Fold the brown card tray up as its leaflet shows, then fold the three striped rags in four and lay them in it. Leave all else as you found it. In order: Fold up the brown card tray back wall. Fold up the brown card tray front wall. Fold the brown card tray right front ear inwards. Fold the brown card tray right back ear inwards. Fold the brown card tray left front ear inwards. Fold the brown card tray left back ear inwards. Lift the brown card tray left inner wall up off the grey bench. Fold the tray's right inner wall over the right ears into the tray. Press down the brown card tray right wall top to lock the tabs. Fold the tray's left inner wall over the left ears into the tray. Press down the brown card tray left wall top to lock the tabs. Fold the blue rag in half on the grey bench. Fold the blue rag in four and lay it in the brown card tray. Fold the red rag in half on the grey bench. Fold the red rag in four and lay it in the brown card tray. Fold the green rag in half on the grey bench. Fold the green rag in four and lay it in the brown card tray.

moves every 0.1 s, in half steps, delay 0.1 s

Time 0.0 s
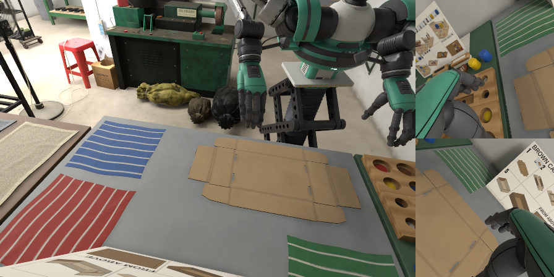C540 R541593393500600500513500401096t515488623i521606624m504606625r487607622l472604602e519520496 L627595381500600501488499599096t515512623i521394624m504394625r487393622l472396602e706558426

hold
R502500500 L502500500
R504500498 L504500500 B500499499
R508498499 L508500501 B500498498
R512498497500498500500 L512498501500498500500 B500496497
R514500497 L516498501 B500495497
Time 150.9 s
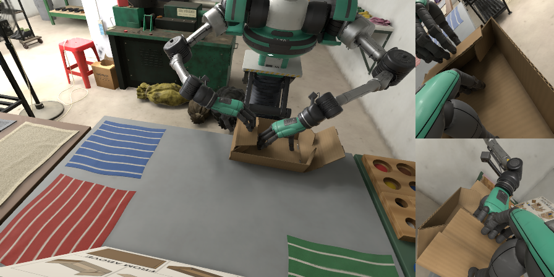C540 R538622413542590491589457483056t515512624i521582625m504583625r488582622l472584609e475590498 L571638407498600500599502484096t515510624i521399626m503395625r487394622l472398604e666575443

L506482496502502496500
L516466499500504496500
Rm500498500 L532458502500504498500t500502500i500495499
Rm500497500 L538472508
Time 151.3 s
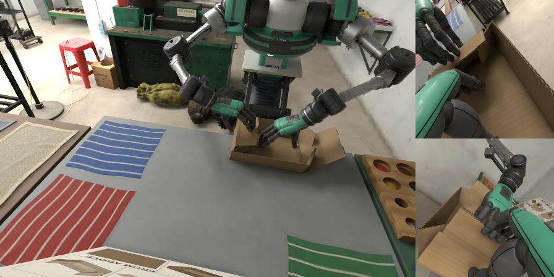C540 R538622413542590491589457483056t515512624i521582625m504583625r488582622l472584609e475590498 L575633408500600500598500482096t515511623i521399626m504394626r487394622l472398604e668572443

hold
Lt500501500
hold
hold
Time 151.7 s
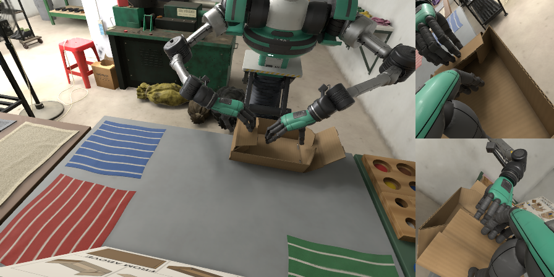C540 R538622413542590491589457483056t515512624i521582625m504583625r488582622l472584609e475590498 L578631408500600501598500482096t515512623i521395624m504394626r487394622l472398604e671571444

hold
Rm499497500
Lt499485502i502487495m500484496r498484494l498495497
Rm500497500 L500500500t498475503i503490496m501483495r497484494l496495497
Lt498462503m501483495r497484493l495496497
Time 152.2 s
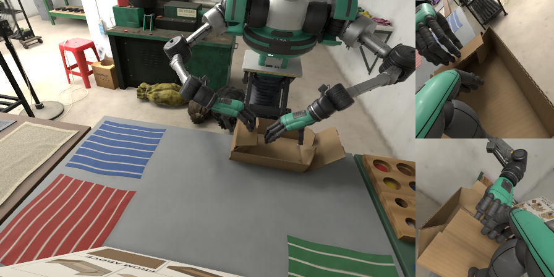C540 R538622413542590491589457483056t515512624i521582625m504583625r488582622l472584609e475590498 L578631408500600501598500482096t514500625i522386621m504382623r486382618l471396602e671571444

Rm500496500 Lt501461497i502494496m501484492r498485491l496496497
Lt504460491i501494496m500484492r498486490l497495497
Lt507462486i501494496m500485491r499486489
Lt507466480i501493496m500489493r499487488l499495497
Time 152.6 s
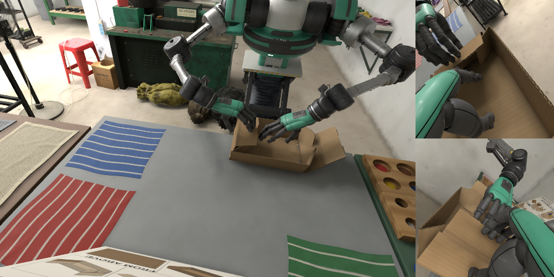C540 R538622413542590491589457483056t515512624i521582625m504582625r488582622l472584609e475590498 L578631408500600501598500482064t517452619i524383619m505363614r483364607l467392600e671571444

Lt507470477m500492494r499491491l499495496
Lt507475474i501494496m500494496l499495496
Li500494496m500495497
Lt504493490i500494496m500496498l498496496
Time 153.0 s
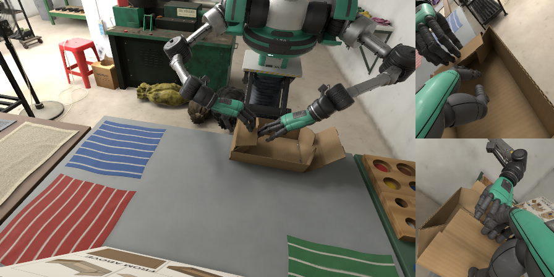C540 R538622413542590491589457483056t515512624i521582625m504582625r488582622l472584609e475590498 L578631408500600501598500482038t527419591i525377616m505354607r482356598l466387596e671571444

Lt504498496m500496497l498496496
Lt505500499i501494496m500496497l498496496
Rm500496500 L500502500500502500500t505501499i501494495m500496496
L504512500500510500500t505501500m500497497l499495496
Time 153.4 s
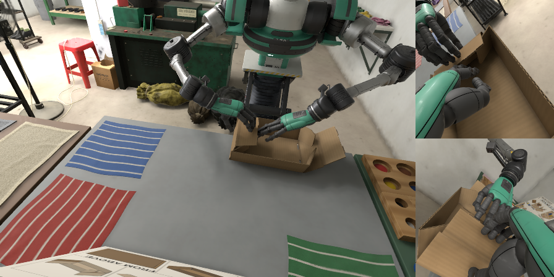C540 R538622413542590491589457483056t515512624i521582625m504582625r488582622l472584609e475590498 L578631408500600501598500481043t532417588i525370611m505348604r482355598l464385594e671571444

L508522503500516500500t505501499i501494495l499495496
Rm500495500 L510528505500520500500t505500499i500494495l499496496
L508526507500522500500t504499498i500495495l498496495
L500522504500520500500t504499498i500495495l498496495
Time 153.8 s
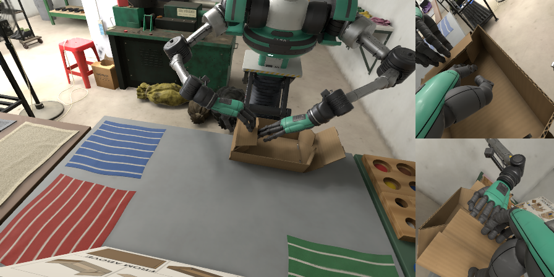C540 R538622413542590491589457483055t515512624i521582625m504582625r488582622l472584609e475590498 L579636409500600501595500469047t538418586i526365606m505347602r482355598l463381590e669574444

L492514503500518500500t504499498i501495495l499496495
L486512503500514500500t504499498l499496495
L486510505500514500500t504499497i501495494l499496495
L490508503t504499497i500495494l499496495
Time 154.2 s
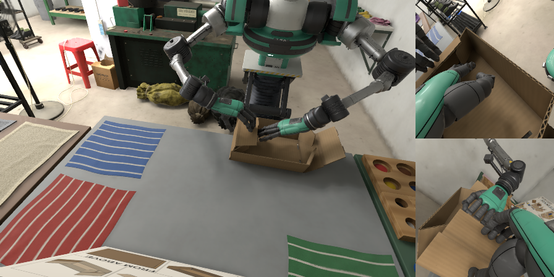C540 R538622413542590491589457483055t515512624i521582625m504582625r488582622l472584609e475590498 L577639410500600501591500458048t543416584i526360601m505347602r482355598l462378587e665576443

Lt504499497i500495494l499496495
Lt504500498l499497496
Lt503499498i501496495
Lt503499498i501498498l499500500
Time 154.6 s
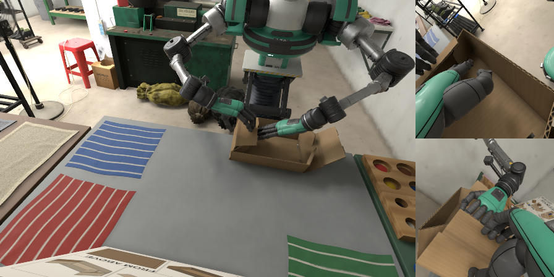C540 R538622413542590491589457483055t515512624i521582625m504582625r488582622l472584609e475590498 L577639410500600501590500457049t548415581i527355596m505347602r482355598l461375582e664576443

Lt502499498r502513512l504508510
Lt502499497i500501501r503513512l506507509
Lt502499497i500502502r503513511l506507508
Lt502499498r502514509l504508507
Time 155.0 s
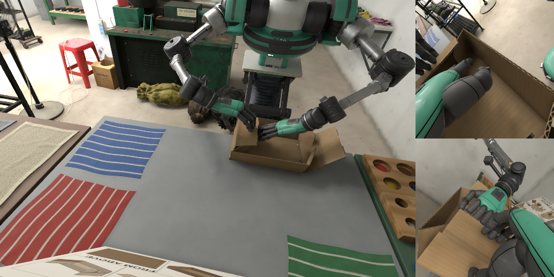C540 R538622413542590491589457483055t515512624i521582625m504582625r488582622l472584609e475590498 L577639410500600501590500457047t550414578i527356596m505347602r485368609l466382591e664576443

Lt503499498r501511507l502507506
Lt504499499
Lt503499499
Lt500499498l500498499
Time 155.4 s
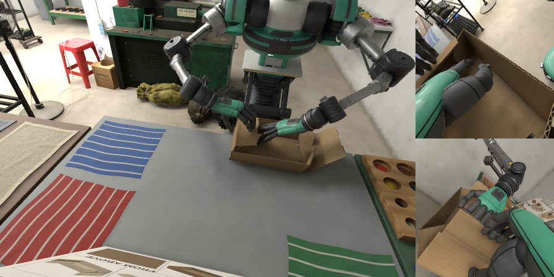C540 R538622413542590491589457483055t515512624i521582625m504582625r488582622l472584609e475590498 L577639410500600501590500457046t554413576i527357597m505347602r486379616l469391599e664576443

Lt498500499
hold
hold
L494500500
Rm500496500 L488498499
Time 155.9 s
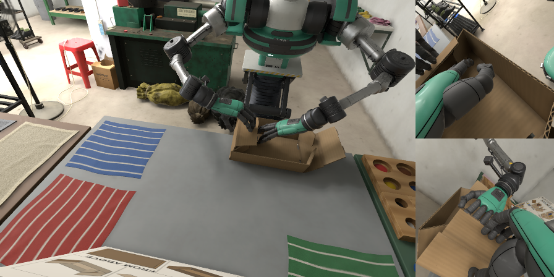C540 R538622413542590491589457483055t515512624i521582625m504582625r488582622l472584609e475590498 L577639410500600501590500457045t552412575i527357597m505347602r486379616l468389597e664576443

L484498501t499500501
L484498501m499499499
L482500501m497497497
L482500501m494497496
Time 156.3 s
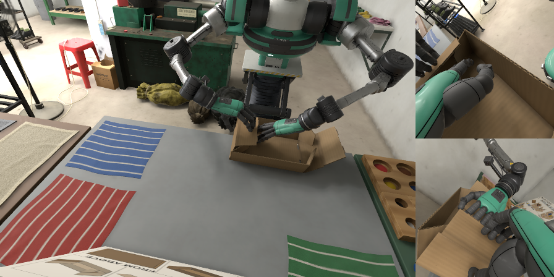C540 R538621413542590491589457483055t515512624i521582625m504581625r488582622l472584609e475590498 L574639411500600501590500457045t552412576i527357597m507349604r486379616l468389597e662576442

L482500501m492495495
Rm500499501 L484498499t500501500m489494492
Rm501501501 L488498499m489494492
Rm501504502 Lm489493490
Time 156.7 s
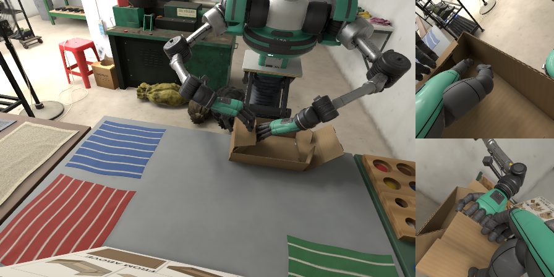C540 R537621412542590491588457482053t515512624i521582625m503577624r488582622l472584609e475590498 L571639411500600501590500456045t551413576i527357597m504348603r486379616l468389597e660576441

Rm501505502 Lm490493489
Ri500500501m501506503 Lm492492488
Rm501507503 Lm494496493
Rm501508503 L510492495m495495493
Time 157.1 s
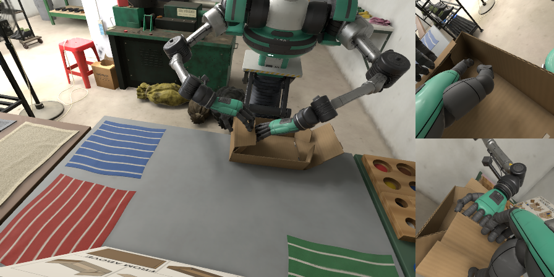C540 R537621412542590491588457482053t515512624i521582625m504577624r488582622l472584609e475590498 L571640411501600500590500455047t552413576i527357597m503347603r486379616l468389597e660576441

Rm501508503 L537490490m497495493
Rm501507502 L559482484500492502500m498495493
Rm501503501 L567474480500482502500m500496493
L551474483500482500500m503497494
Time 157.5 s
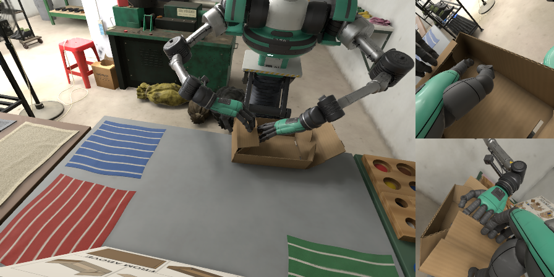C540 R537622413542590491588457482058t515512624i521582626m505586627r488582622l472584609e475590498 L579637409500600500591500458048t552413576i527357597m501343597r486379616l468389597e668574444

Rm500499500 L527486492502490500500m504503503
Ri500500499m500498499 L506496498m502504506
Rm500497499 Lm500505507
Rm500495499
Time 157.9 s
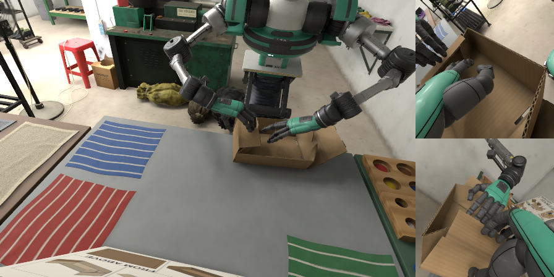C540 R538622413542590491589457482058t515512624i521582625m505587626r488582622l472584609e475590498 L584635407500600501593501464048t551413576i527357597m504345599r486379616l468389597e671573445

Rm500494500 L500496500500498500500t506507508i494521517m500523518r501514505l503501501
L504478500500494504500t506525527i494527521m500553525r501520505l503506505
Rm500494499 L508458499501490508500t489546541i495527519m500552520r501521504l503509506
Rm500493499 L510446499503488512500t458559540i498518512m500535508l502508505
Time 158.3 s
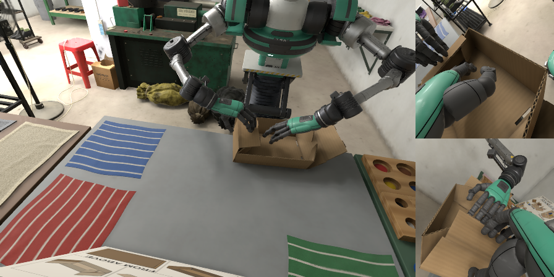C540 R538622413542590491589457483057t515512624i521582625m504586626r488582622l472584609e475590498 L584633407499600501594501466035t557420585i523373611m504369618r487391620l470390598e672573445

Rm500493499 L510446499505486512500i500513508m500513501r500510501l502508505
Rm500494500 L514452499505486516500i500513506m500510500r500512500l501507504
Rm500494500 L516458495503484520500i500515504m500512500r500512500
L520464495503484520500i500512502m500512500r500512500l501504502
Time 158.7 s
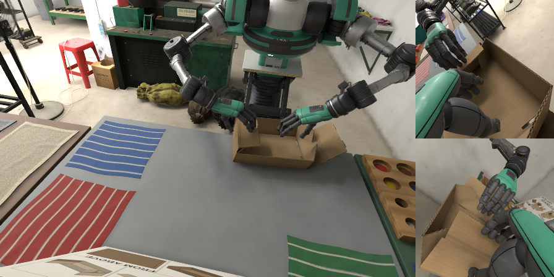C540 R538622413542590491589457483056t515512624i521582625m504583625r488582622l472584609e475590498 L586621407488599503596513476061t516478625i521396625m504407625r487410622l471402606e681571450

Rm499494499 L520464495503484520500i500509500m500512500r500512500l501507503
L520464495505484522500i500510500m500512500r500512500l501510503
L520466495505484522500i500510500m500511500r500505500l501509502
Rm500495500 L520466495503484522500i500511500m500505500r500504500l500511501
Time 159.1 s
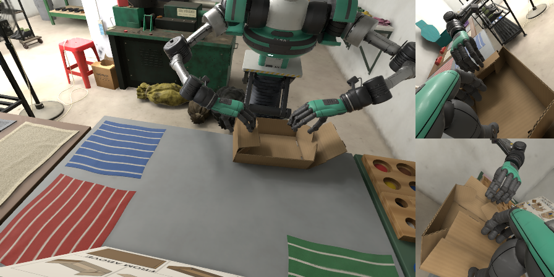C540 R538622413542590491589457483055t515512624i521582625m504581625r488582622l472584609e475590498 L590615406475597502596525487050t515479625i521408626m504420626r487423622l472409609e686570454

L520464493503484522500i500510500m500503500l500511500
Rm501496500 L520464495503484522500i500511500l500509500
L518468495503484520500t500498499i500501499m500502499l500504500
Rm501497500 L510480497501490512500t501486497i500504499m500504499l500502500
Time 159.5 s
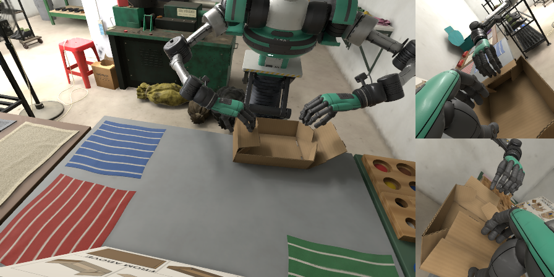C540 R538622413542590491589457483055t515512624i521582625m504581625r488582622l472584609e475590498 L594607405458591500591542499039t515479625i521423626m504427625r487427622l472424610e694570462

L504492498502496504500t500501500i500504500m499500500
Lt500495499i500507500m500501500
Lt499507501i500503500m500498500
Lm500499500
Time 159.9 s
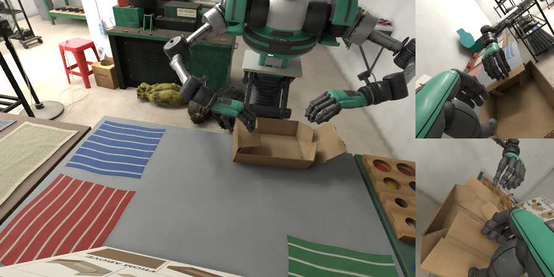C540 R538622413542590491589457483055t515512624i521582625m504581625r488582622l472584609e475590498 L594605404455589499589545503031t515474624i521428625m504429625r487427622l472425610e695570463

Rm500497500 Lt500505501
hold
Rm500498501 L494496500500500502500e500494498
L486490495497498508500e498492496
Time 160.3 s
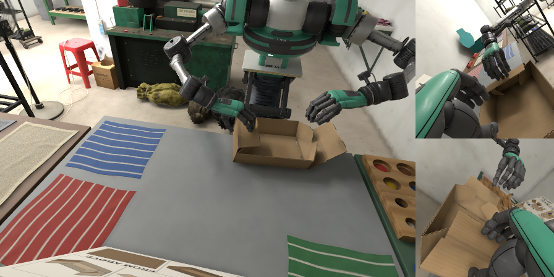C540 R538622413542590491589457483055t515512624i521582625m504581625r488582622l472584609e475590498 L594605404455589499589545503036t515479624i521428625m504428625r487427622l472425610e695569463

L473478490495494514500
Rm500498500 L461468483493490522500
L449456479490486527500e491508491
L444446472488482531500e489506489
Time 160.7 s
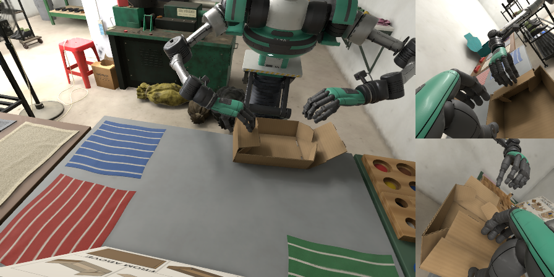C540 R538622413542590491589457483055t515512624i521582625m504581626r488582622l472584609e475590498 L588600402445583493583555505036t515479624i521428625m504428625r487427622l472425610e694570461

Rm500498500 L440438466490476535500e485506485
L443434458492468538500e483510485
L449434451494462536500e479512483
Rm500498500 L458440445498456532500e477512482
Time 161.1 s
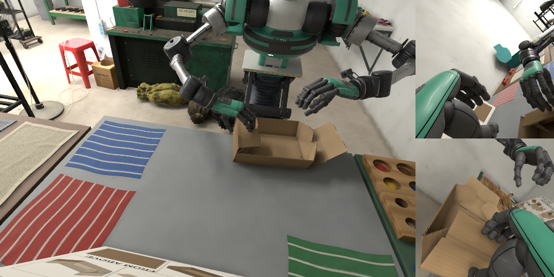C540 R538622413542590491589457483055t515512624i521582625m504582626r488582622l472584609e475590498 L576587394430568477566574515036t515479624i521427625m504428625r487427622l472425610e690571458

L468452442504452528500
L478470442509450521500e473514480
L487488447515448513500e473514482
L495512456522448503500e473514482
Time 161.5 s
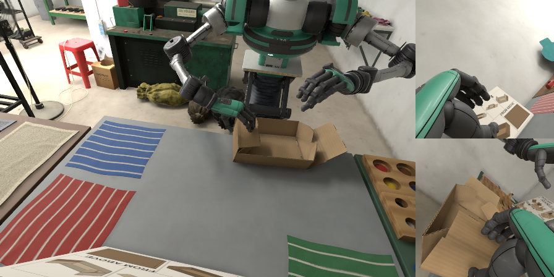C540 R538622413542590491589457483055t515512624i521582625m504582625r488582622l472584609e475590498 L570578381431557455544582536036t515479624i521427625m504428625r487427622l472425610e685573454

L502532468526450494500e471512482
Rm500499500 L507550482531454484500e471512482
L510560499536460478500e473510484
L511568513538468474500e473508484
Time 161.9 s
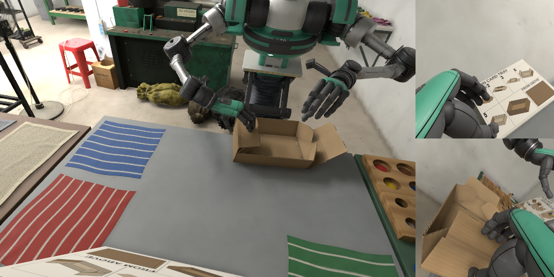C540 R538622413542590491589457483055t515512624i521582625m504582625r488582622l472584609e475590498 L571585375451570447532570564036t515479624i521427625m504428625r487427622l472425610e679576451

L515568523536474472500e475506486
Rm501498500 L516562531534480470500e477504486
L516556537532484470500e479504489
L514548537530490474500e481502491
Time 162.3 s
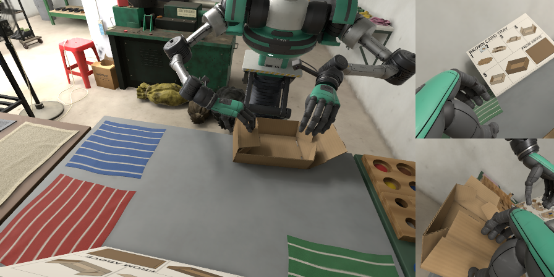C540 R538622413542590491589457483055t515512624i521582625m504582625r488582622l472584609e475590498 L575599381475588461531546583036t515479624i521427625m504428625r487427622l472425610e675577448

L512536535524494478500e484502493
L510526529517496483500
Rm500498500 L507518520511498489500
L503508508506498494500
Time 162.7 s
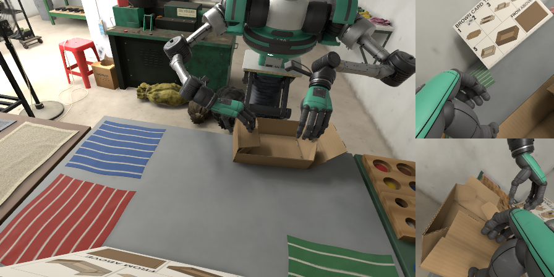C540 R538622413542590491589457482055t515512624i521582625m504582625r488582622l472584609e475590498 L578607388489596474532528590036t515479624i521427625m504428625r487427622l472425610e673577447

hold
hold
L498498496502500498500
L495504484510494497500
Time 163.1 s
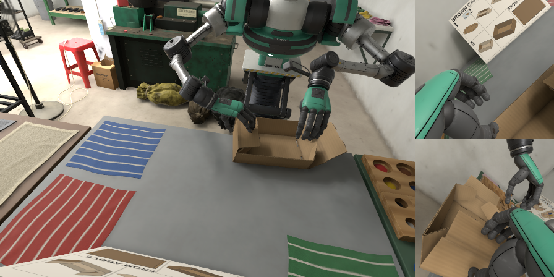C540 R538622413542590491589457482055t515512624i521582625m504582625r488582622l472584609e475590498 L578607389491597476532526591036t515479624i521427625m504428625r487427622l472425610e672577447

L488510471520486495500
L484514463526482494500
Rm500499500 L485514461528482494500
L487514461528482494500
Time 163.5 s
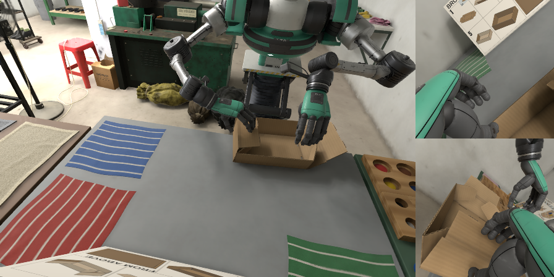C540 R538622413542590491589457482055t515512624i521582625m504582625r488582622l472584609e475590498 L576610384496599490524511596036t515479624i521427625m504428625r487427622l472425610e662576442

L486514463526482494500
L484516463526482494500
L486518465526482496500
L489524481524488496500
